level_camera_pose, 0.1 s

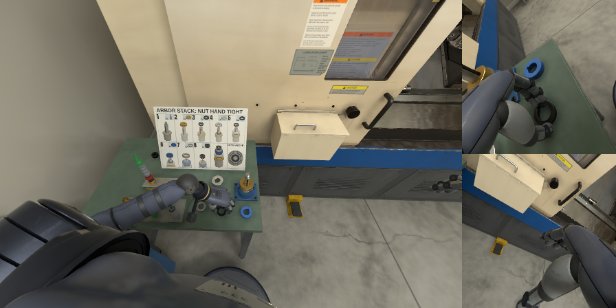R 472 354 135, 0 100 0, 21 0 98, 96, tips 15 -12 123, 21 106 124, 4 106 125, -13 107 122, -28 104 102. L -38 681 269, 0 100 1, -100 0 -5, 32, tips 15 -21 124, 24 -68 126, 6 -67 125, -10 -41 58, -21 -40 53. Base. Head 22 50. Camera 699, 0 77 64, 100 0 0
R618589284500600500521500598096t500500500i500500500m500500500r500500500l500500500 L491670317500600501400500495032t500500500i500500500m500500500r500500500l500500500 B500500500 E500500

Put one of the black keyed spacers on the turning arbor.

L491663317501600501400501502017t502481496i499510498m500506498r499499498l500499499
